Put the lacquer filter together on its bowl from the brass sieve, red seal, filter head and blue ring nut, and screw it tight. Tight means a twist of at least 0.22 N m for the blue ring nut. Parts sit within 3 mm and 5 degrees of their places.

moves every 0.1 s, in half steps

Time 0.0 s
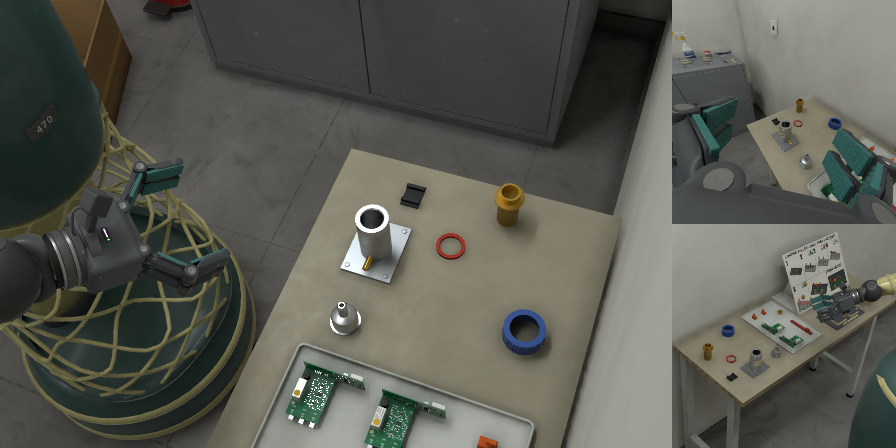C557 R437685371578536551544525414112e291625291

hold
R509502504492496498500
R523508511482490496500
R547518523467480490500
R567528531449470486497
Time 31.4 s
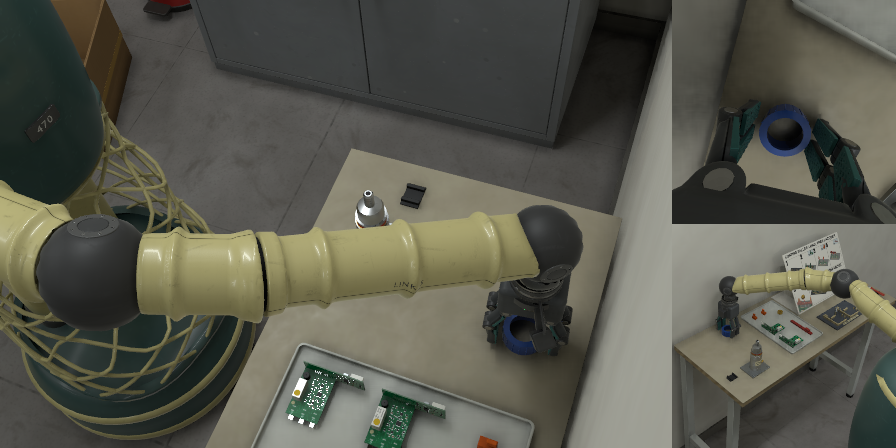C557 R533753361500600500404500528070e418665343

R499498502500500500475
hold
hold
hold
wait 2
R496482503500488500500
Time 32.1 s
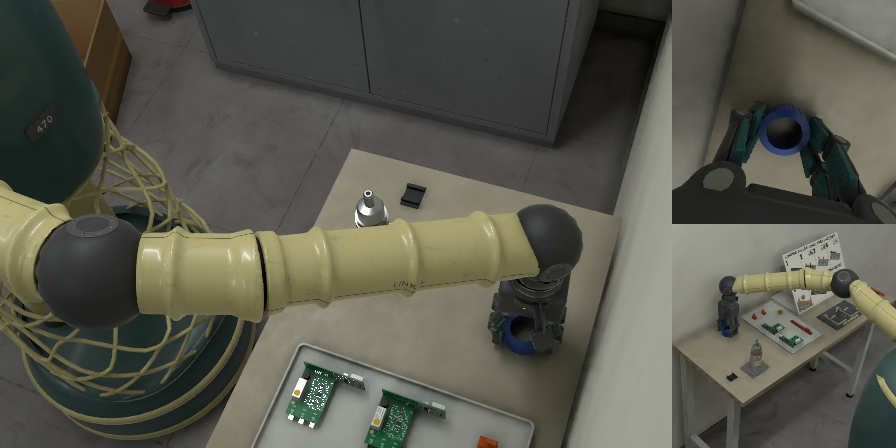C557 R533753361500600500404500528055e418665343

R493464505500472500500e490484488
R480446514500458500500e482472478
R466442524500446500500e474460472
R458438531500440500500e470454470
R454442535502440501500
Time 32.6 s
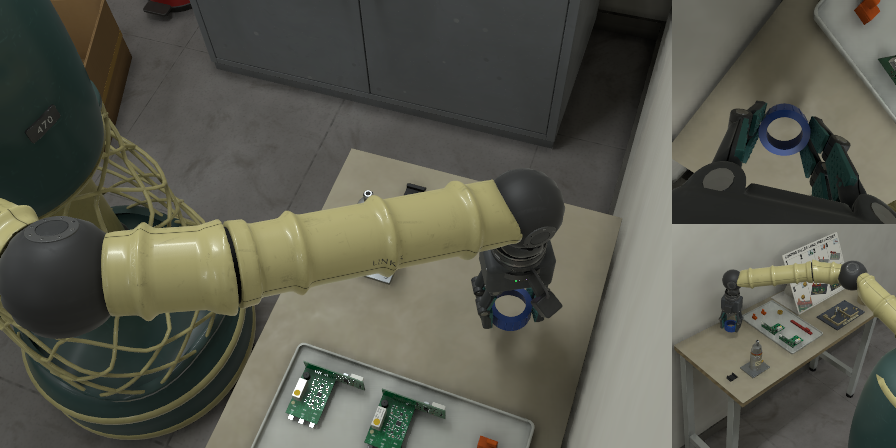C557 R527739366501600500401501486055e413656337

R450446538502440501500
R448448537501440503500
R448448539499438502500e472468475
R448450539499438502500e472474475
R447452541501440503500e473476478
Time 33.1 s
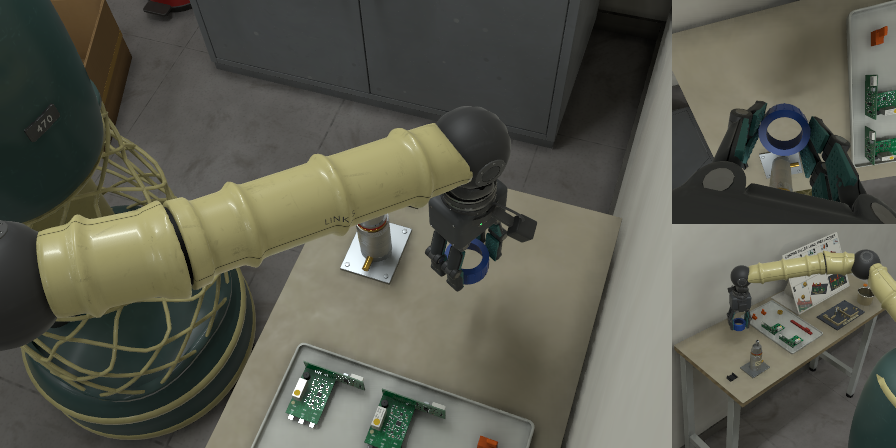C557 R513725377501600499426500433055e404645330

R447454541501440503500e474476481
R446454542502440501500e476478481
R443458543502440501500e476480481
R440462544501438503500e478484485
R440468544501438503500e480486486
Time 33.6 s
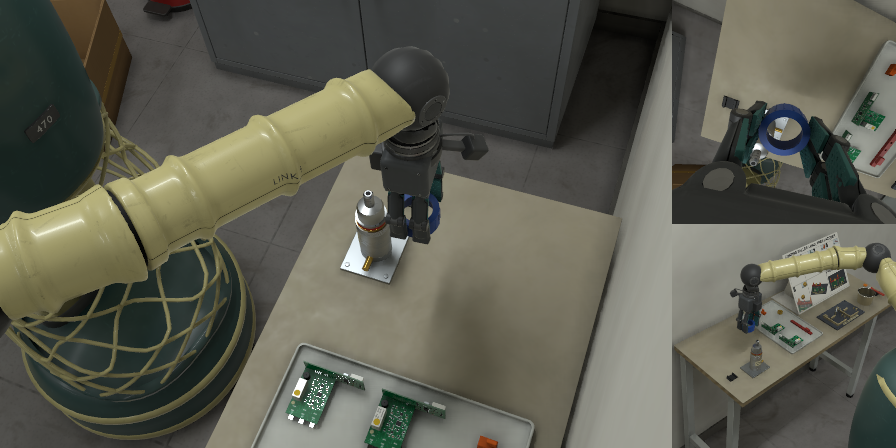C557 R497713389501600500475500403055e397639325

R439484548501440503500e483494485
R440500546499440502500e489504486
R454528535500444500500e496520485
R471548523502450501500e504534487
R486554511501458503500
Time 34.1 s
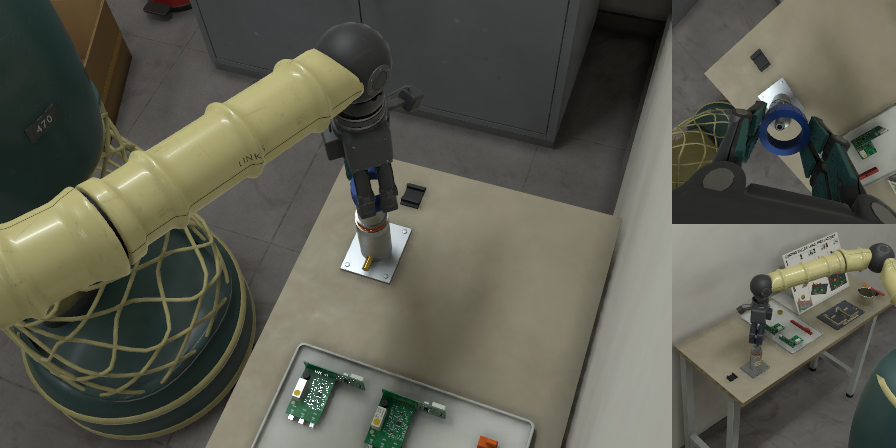C557 R484716399501600500529500404055e394641321

R496544503501466503500
R498530504500476500500
R499518502501486498500
R500508500
R500502500
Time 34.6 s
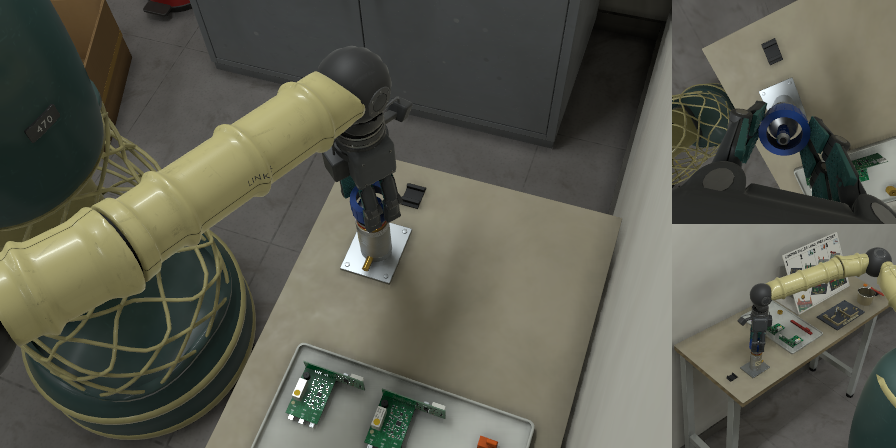C557 R483724400500600500547500412055e396646320

hold
hold
hold
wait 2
R498508499
R498518499
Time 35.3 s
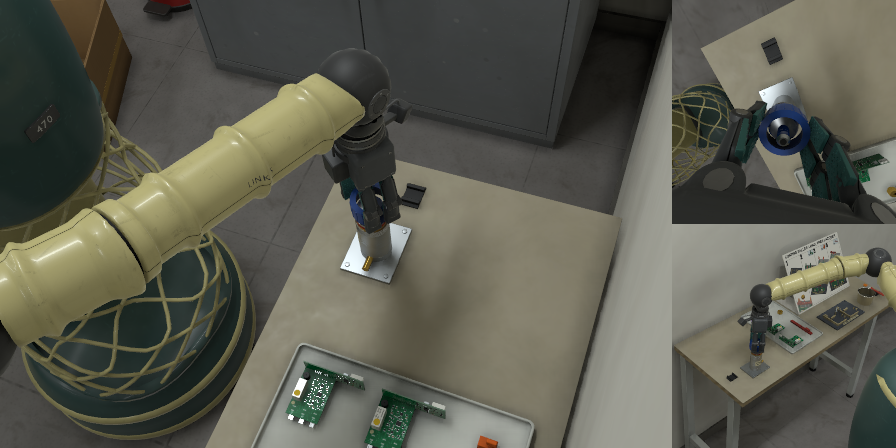C557 R483725399500600500547500412055e396646320

R498520499e504514497
R499518502e504514497
R499516502e503510499
R500516500e504508502
R500516500e504506502
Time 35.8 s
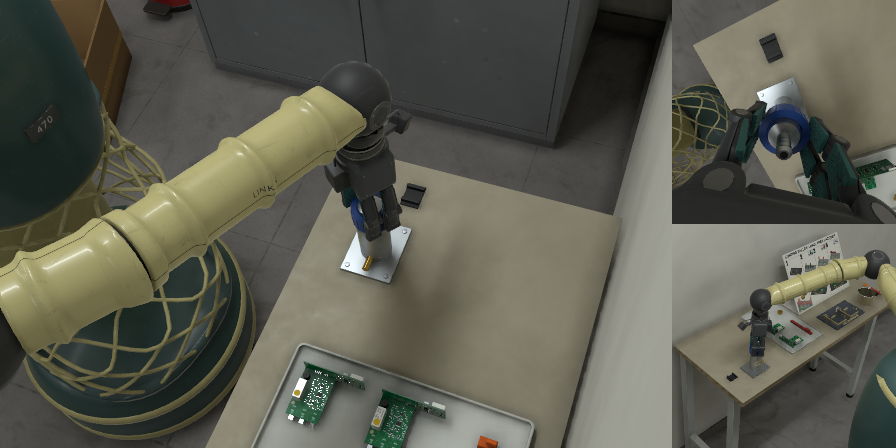C557 R483730399500600500547500412055e396649319

R500514500e503508499
hold
hold
hold
R502502501500544500500
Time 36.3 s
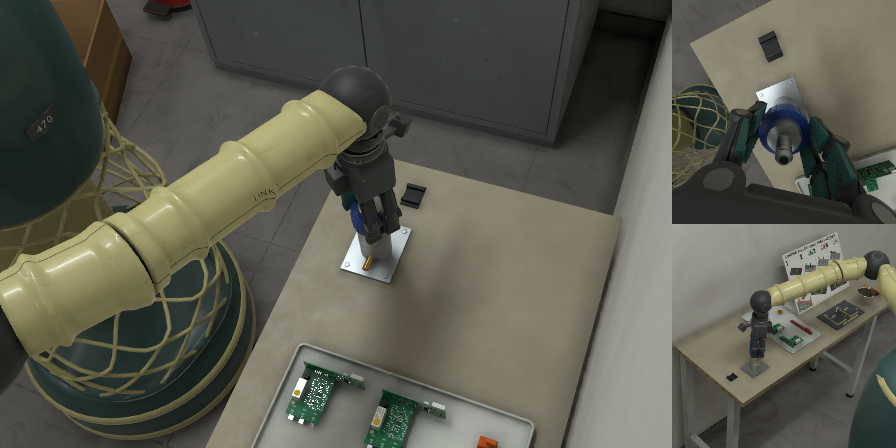C557 R483731399500600500543500410055e397650319

R502502501500588500500e500480509
R502502501500602500500
R502502501500604500500e499474511
R502502501500604500500
R500502500500604500500e500472513
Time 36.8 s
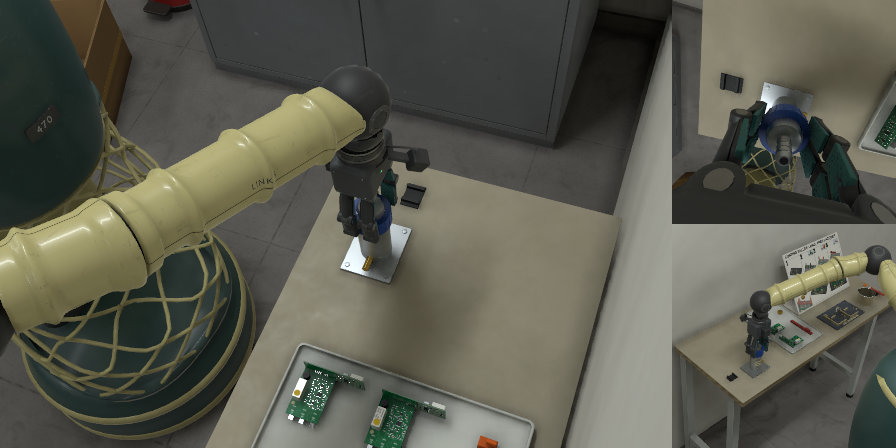C557 R483732400500600500449500414055e396642322

R500502500500606500500
R500502500500606500500e499470515
R500502500500604500500
R500502500500604500500e500470518
R498502499500604500500
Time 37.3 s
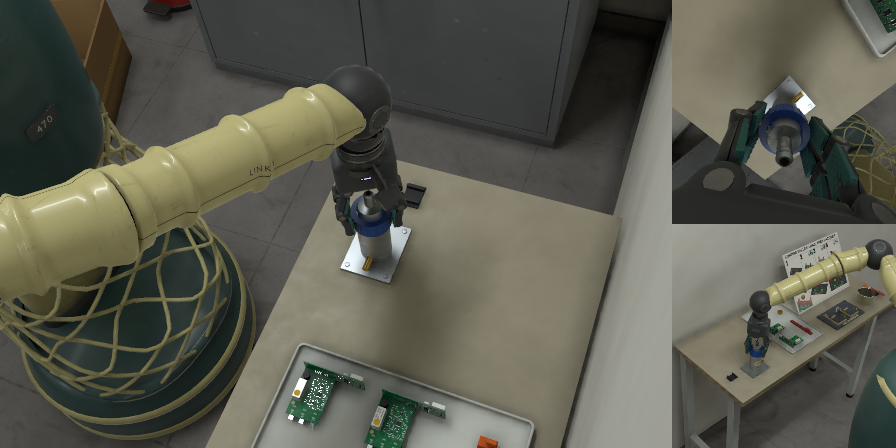C557 R483732400500600500400500497055e396634327

R498502499500604500500e499462524
R498502499499602502500
R498502499499602502500e499462529
R498502499499604502500
R496502498499606502500e500458536
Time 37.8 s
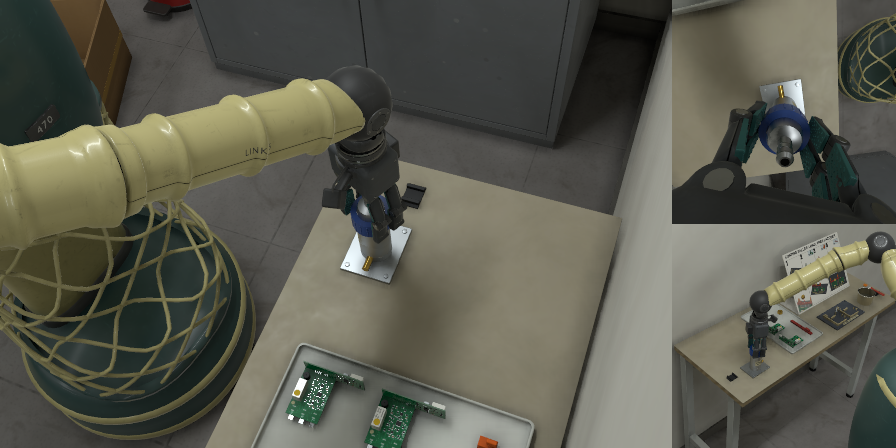C557 R484732400501600500443500582055e396623334

R496504498499610502500
R496504500499610502500e501456543
R496504500499608502500
R496504500499608502500e500454554
R496504500499608502500
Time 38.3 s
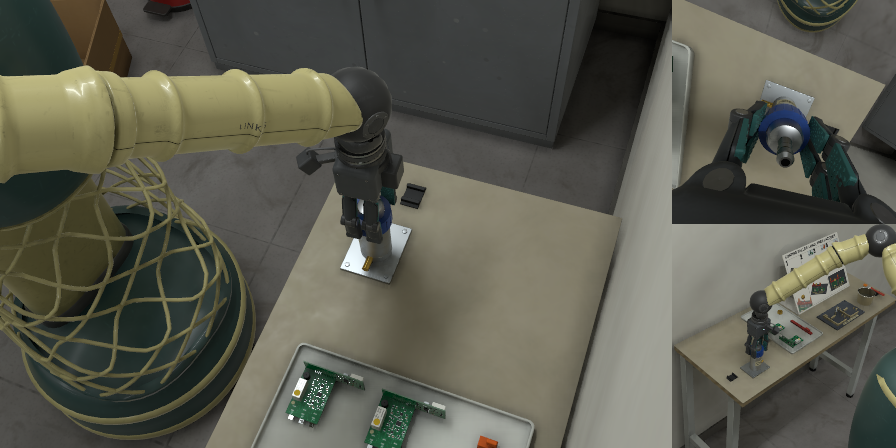C557 R483732399501600501543499590055e396610346

R496504500499608502500e501454565
R497504501499610502500
R497504501499610502500e501460574
R497504501499608502500
R497504501499608502500e503464580
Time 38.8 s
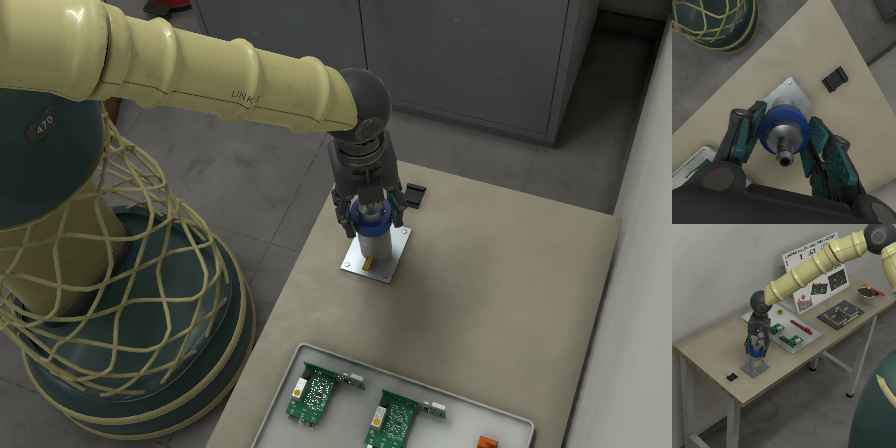C557 R483732399501600501600499508055e395599365

R497504501498610504500
R497504501498610504500e504474587
R498504499498606504500
R498504499498598504500e505486580
R498504499498588504500e506492561
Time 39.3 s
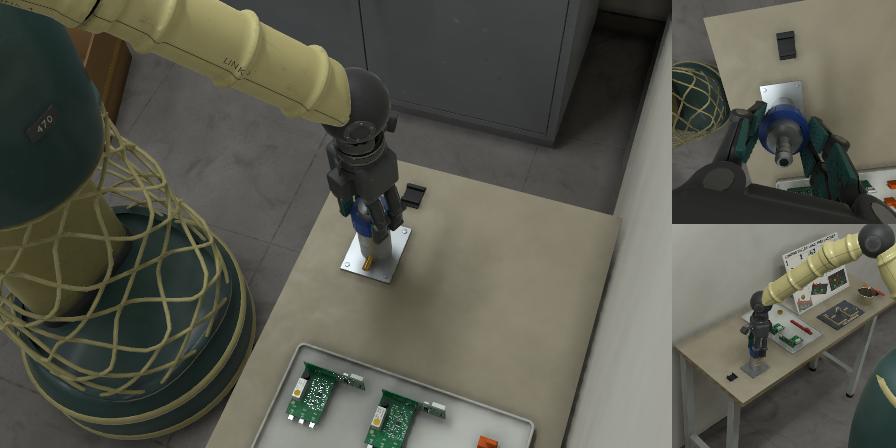C557 R483732400501600500561500421055e396591387

R498504499499556502500
R498504499499520502500
hold
hold
R500500500500500500500
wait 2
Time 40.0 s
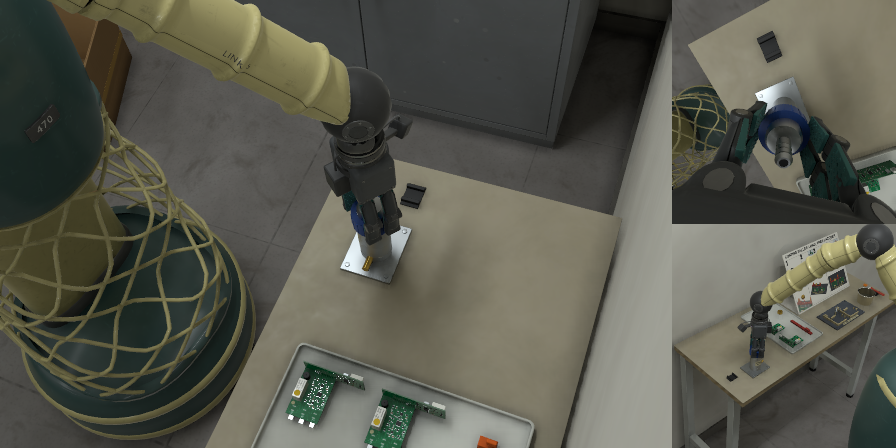C557 R483732400501600500546500411055e396591392

hold
R500500500500498500514
hold
R500500500500500500500
hold
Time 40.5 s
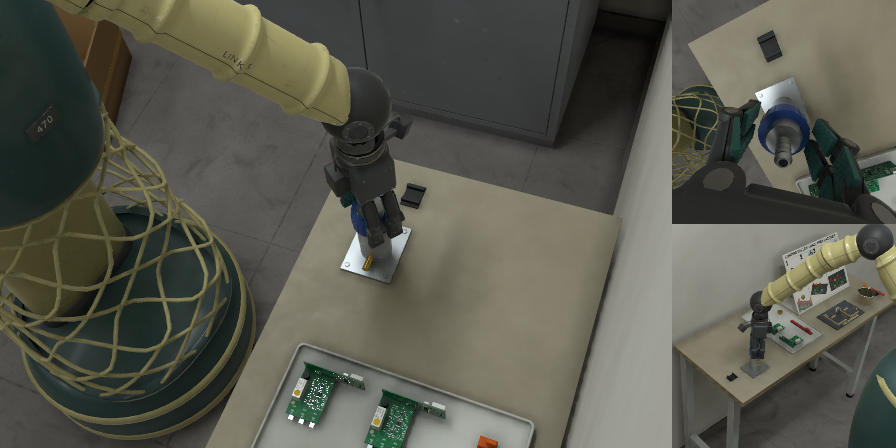C557 R483732400501600500547500412069e396591392

R500500500499486502500
R498502499499444502500
R498502499500406500500e500516422
R498502499502392501500
R500500500502392501500e498526412
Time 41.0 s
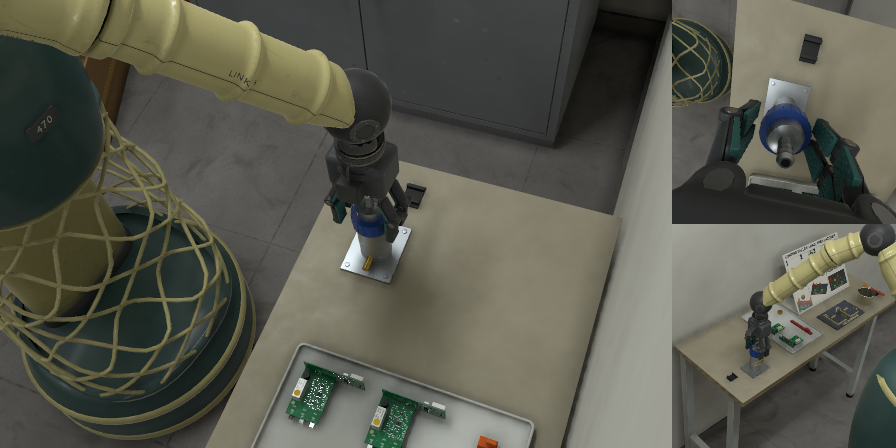C557 R483732399500600500593500464069e396594379

R501500503500392500500
R501500503500392500500e499534420
R500500500502394501500
R501500498502394501500e498542423
R500500500501392498500
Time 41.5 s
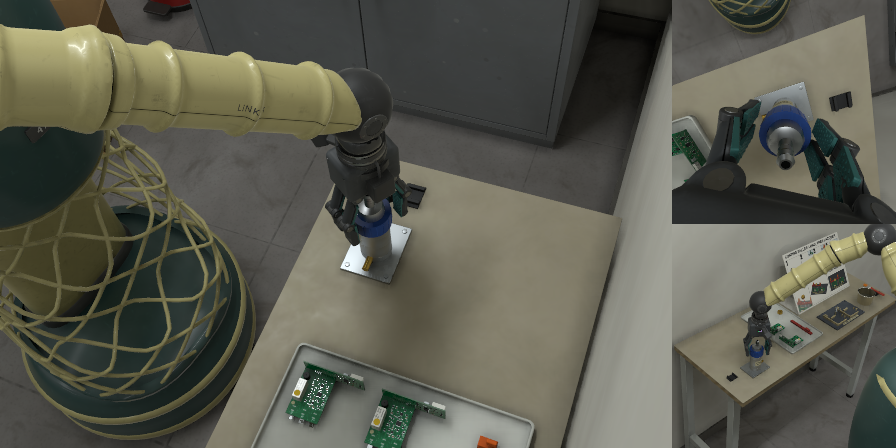C557 R483732399500600500578500562069e396604357

R499500502501392498500e499544435
R499500502500392500500
R500500500500392500500e503550444
R502500501500392500500
R500500500500392500500e501550452
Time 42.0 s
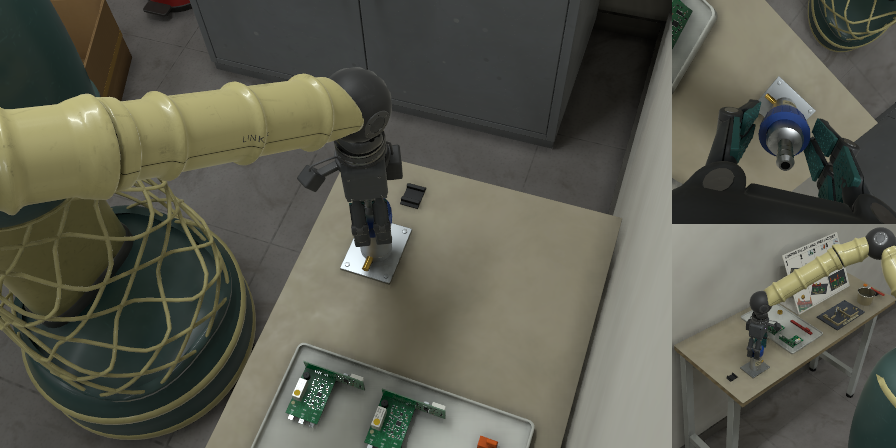C557 R483732399500600500485500599069e396616341

R499500502500392500500
R499500502500394500500e503548462
R501500503500396500500
R500500500500396500500e502542470
R500500500500396500500
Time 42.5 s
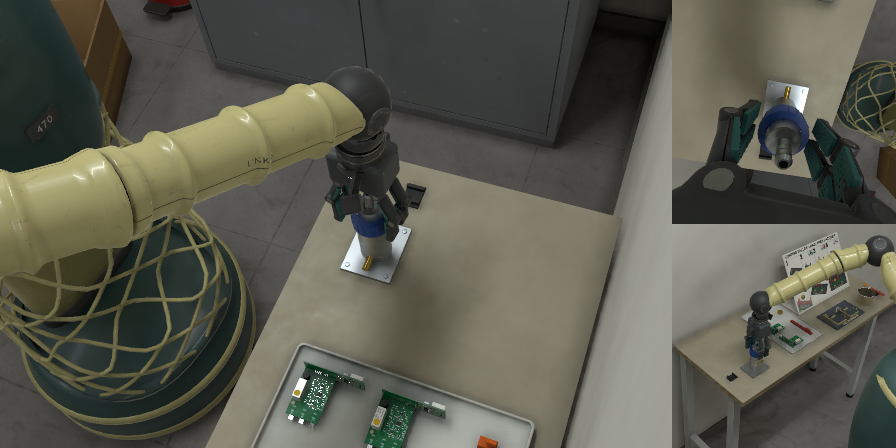C557 R483732399500600500408500539069e396629330

R500500500500398500500e502542474
R501500503500398500500
R500502500500398500500e501536480
R500500500500396500500
R500500500500398500500e502534483
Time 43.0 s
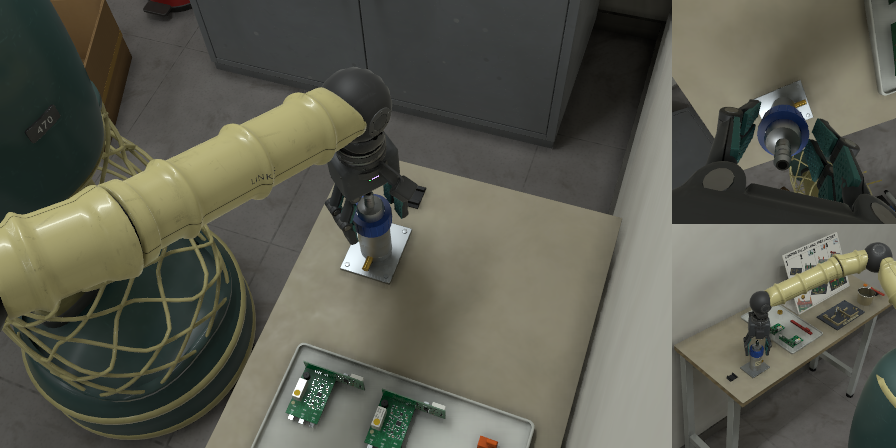C557 R483732399500600500417500444069e396638324

R499498502500398500500
R499502502500396500500e503534486
R500500500500396500500
R500500500500398500500e500530487
R500500500500398500500
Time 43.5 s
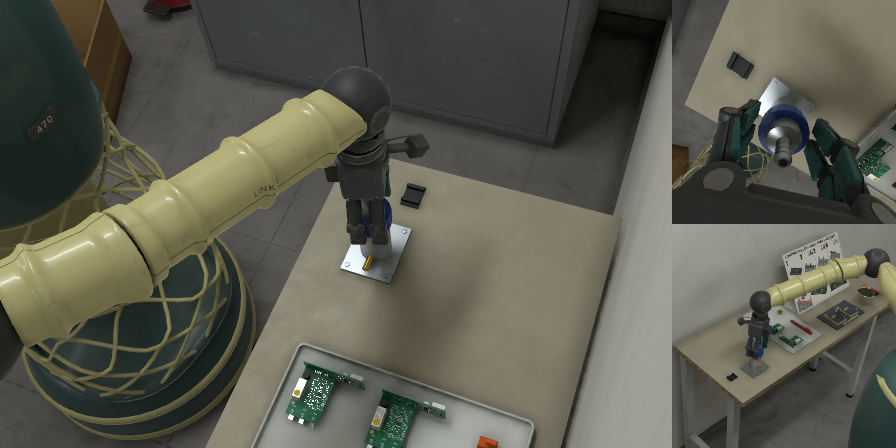C557 R483732399500600500501500400069e397647320

R499500502500398500500e504528493
R502498501500416500500
R500500500500450500500
R500500500500480500500
R499500502500494500500
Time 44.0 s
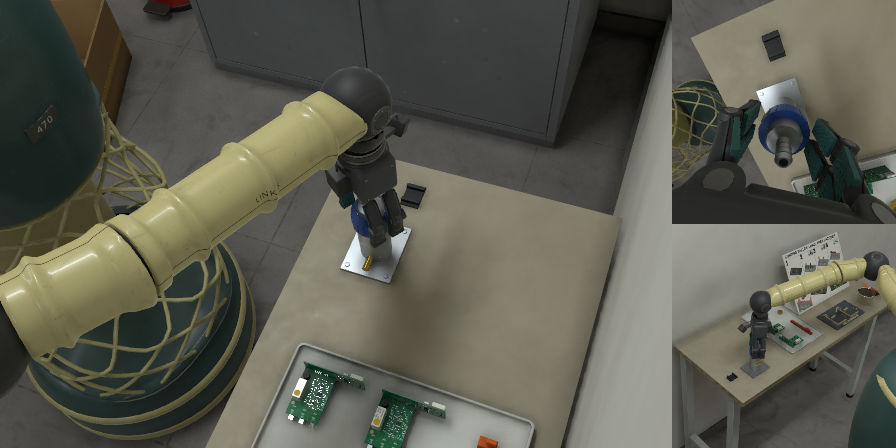C557 R483732399500600500552500414069e397651319

hold
hold
R500500500500500500476
hold
hold
hold
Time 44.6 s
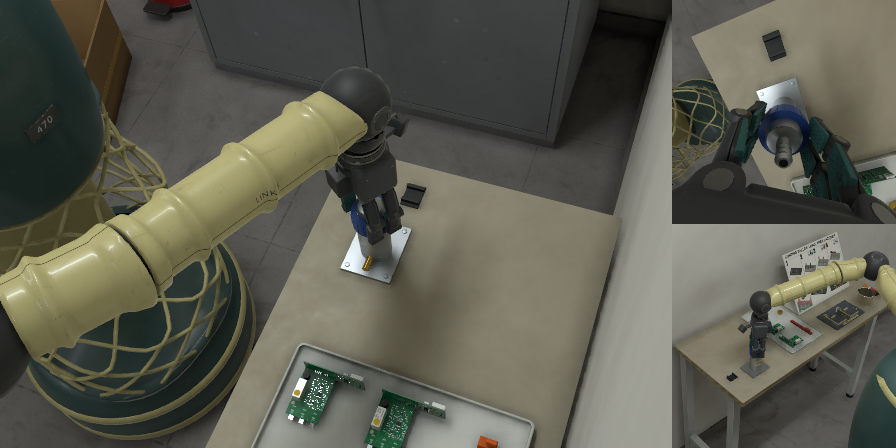C557 R483732399500600500552500415055e397651319

hold
hold
R499500502500524500500e500500500
R499500502500566500500e500488504
R500500500500594500500e499480506
R500500500500602500500
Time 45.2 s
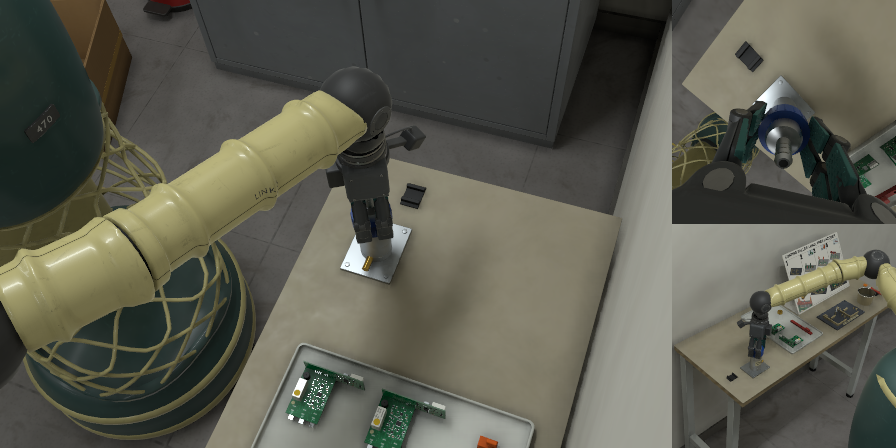C557 R483732399500600500502500400055e397649320

R500500500500602500500e499474511
R500500500500602500500e501478512
R500500500500604500500
R500500500500604500500e498470513
R500500500500602500500
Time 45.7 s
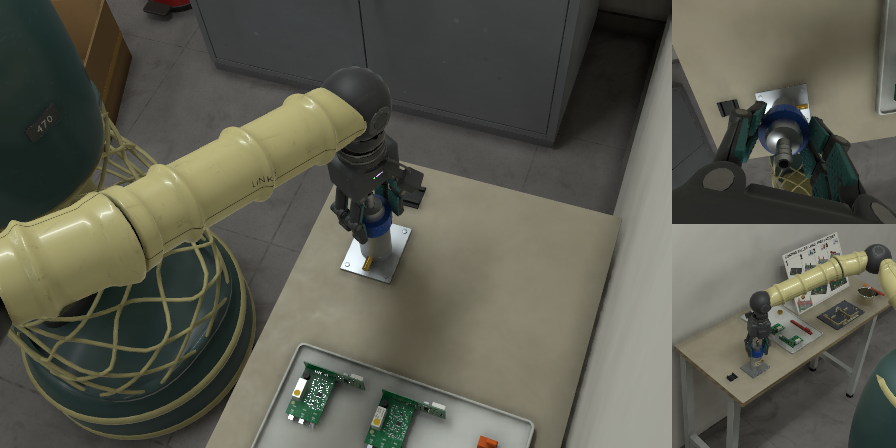C557 R483732400500600500417500444055e396641323

R500500500500602500500e499470515
R500500500500604500500
R500500500500602500500e499466520
R498500499500602500500
R498500499500604500500e499464524
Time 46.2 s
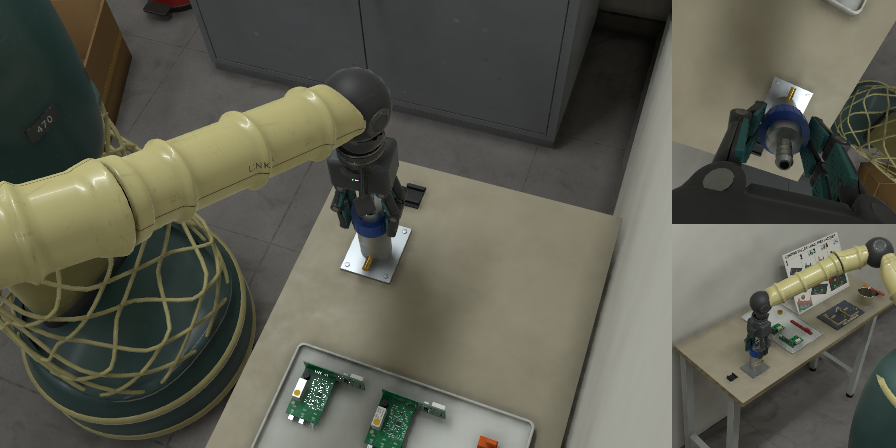C557 R483732400501600500408500538055e396631329

R498500499499602502500
R498502499499602502500e501462530
R498502499499604502500
R497502501499604502500e500460536
R497502501499604502500
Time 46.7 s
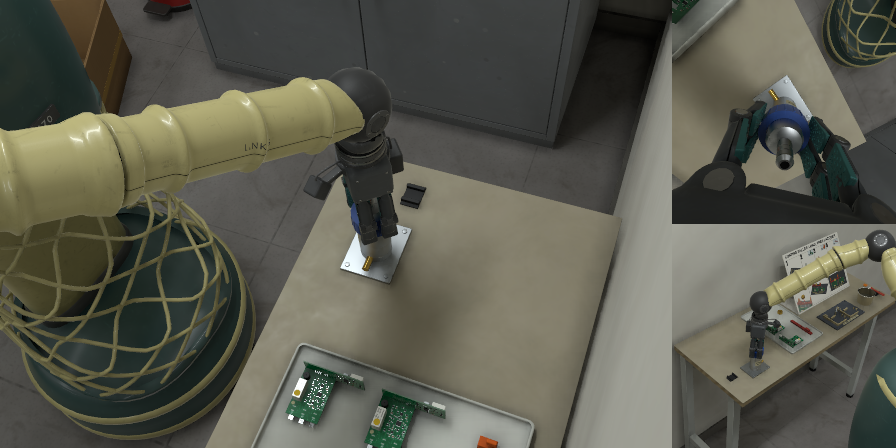C557 R483732400501600500482500598055e396620337

R497502501499602502500e499458542
R497502501499602502500
R497502501499602502500e500458549
R497502501499602502500
R497502501499604502500e500458558
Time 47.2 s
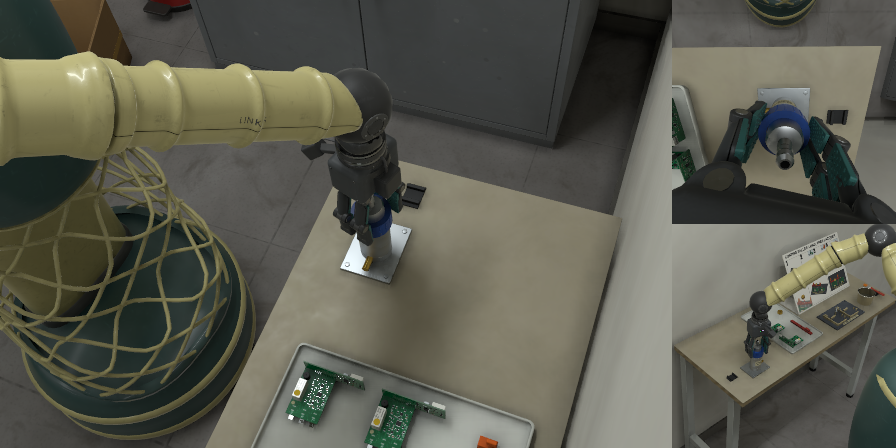C557 R483732399500600500572499570055e396608350

R497502501499604502500
R497502501499602502500e501460567
R497502501499602502500
R497502501499604502500e503464575
R497502501497602501500
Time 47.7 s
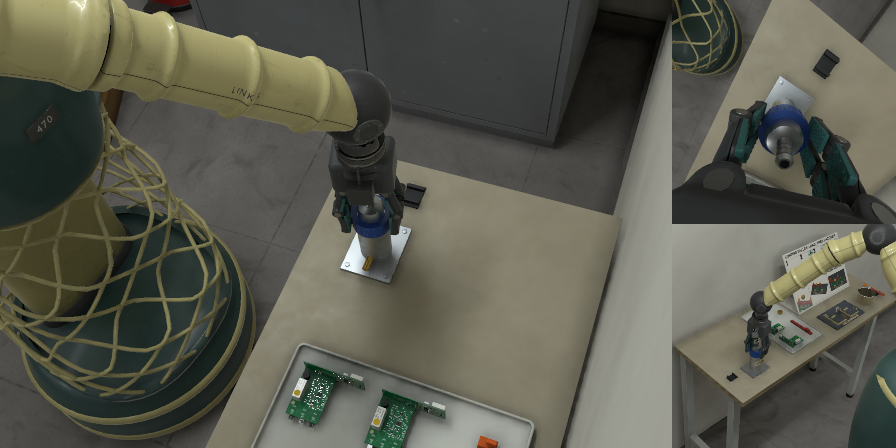C557 R483732400501600501598499478055e396598368

R497502501496602503500e502474581
R498502499498604504500
R498502499499602502500
R498502499499578502500e504486564
R498502499497538501500
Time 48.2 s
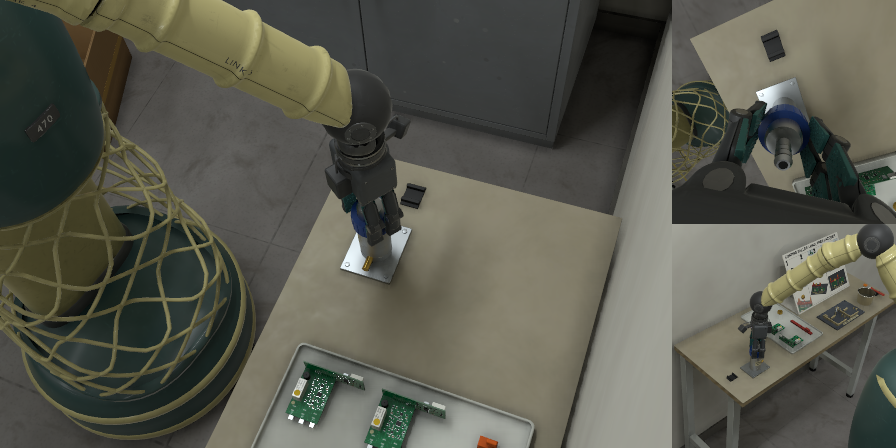C557 R483732400501600501548500412055e396592388

hold
hold
R500500500500500500500
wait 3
R500500500500500500500
hold
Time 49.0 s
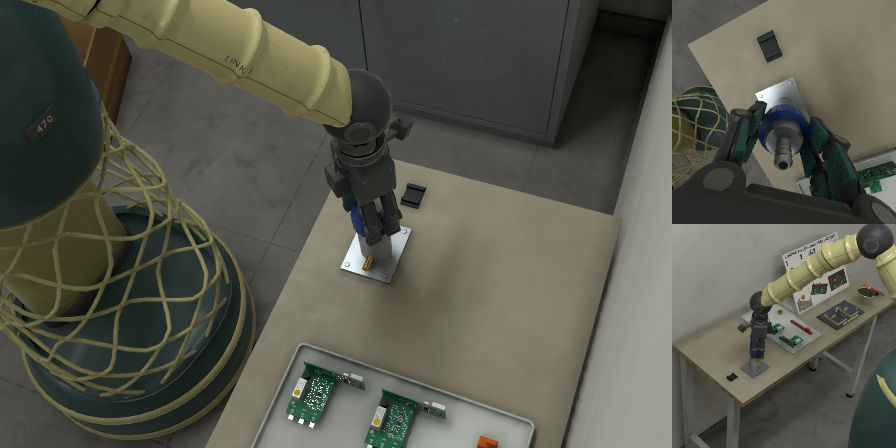C557 R483732400501600501546500411055e397591390

hold
hold
R500500500500500500514
hold
hold
R500500500500498500500
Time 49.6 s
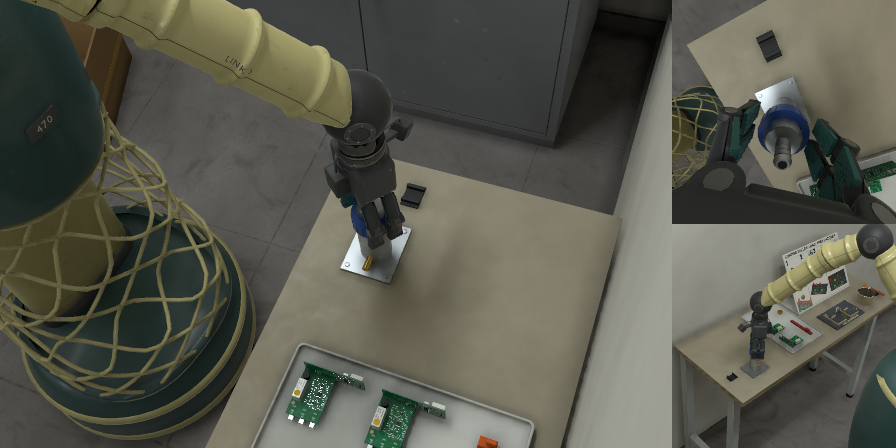C557 R483732400501600501546500411069e397591390

hold
R499500502500468500500
R497502501500424500500e499512444
R498502499500398500500e498520421
R501500498500392500500e499524415
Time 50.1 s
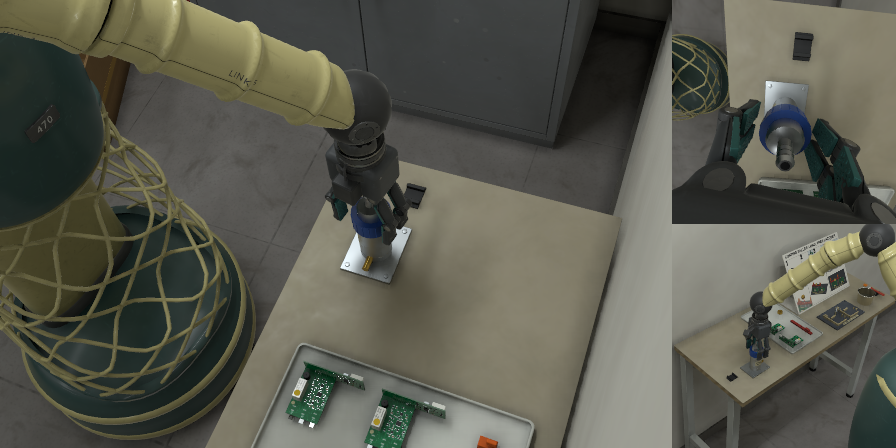C557 R483733399500600500588500452069e396594379

R500498500500392500500
R499500502500392500500e499534420
R499500502500394500500
R500500500500392500500e499542424
R502500501500392500500
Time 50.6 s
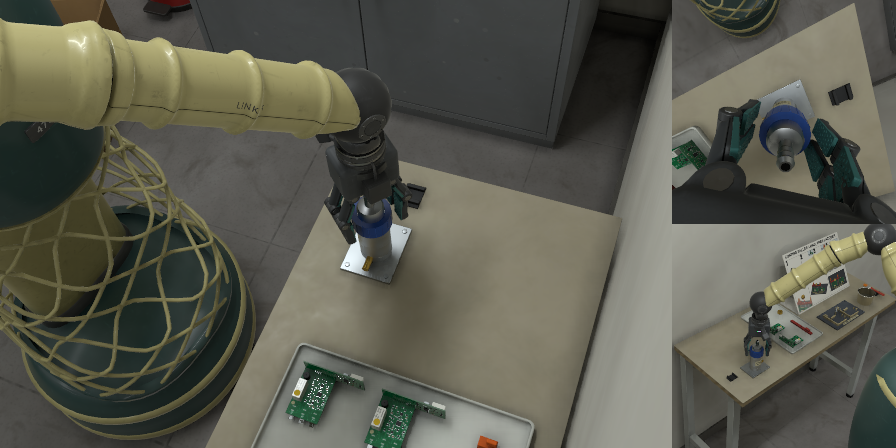C557 R483732400500600500585500552069e396603358

R500500500502392501500e502546432
R499500502502392501500e500548436
R500500500500392500500e500548442
R500500500500392500500
R502500501500394500500e501546453
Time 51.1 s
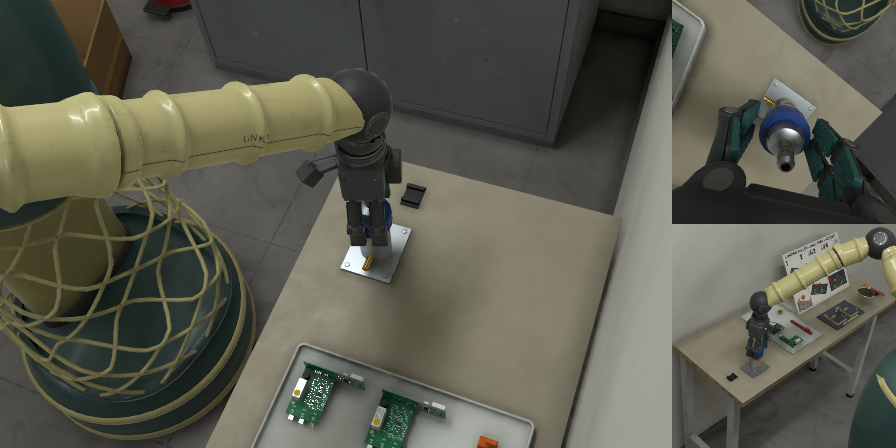C557 R483732399500600500498500600069e396616341

R501500503500392500500
R500500500500392500500e501548458
R499500502500394500500
R499500502500396500500e501544467
R499500502500396500500
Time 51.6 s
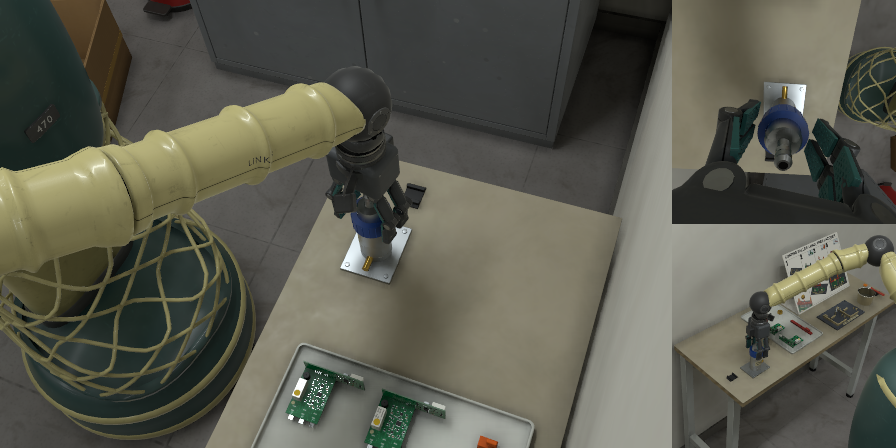C557 R483732400500600500414500550069e396628331

R500500500502396501500e500540473
R500500500500398500500
R500502500500398500500e502536479
R501500503500396500500
R500500500500398500500e502536483
